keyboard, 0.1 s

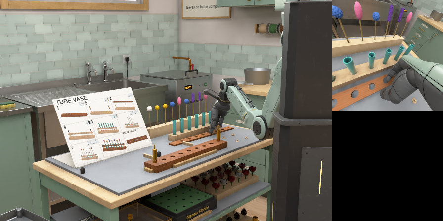R 225 552 1999, -28 94 -21, 8 24 97, 15, tips 19 31 149, 21 77 149, 7 52 89, -13 49 80. Base. Camera 592, 0 22 98, 100 1 0

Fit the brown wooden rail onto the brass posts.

> d11 w10 z4 index 0 1 0
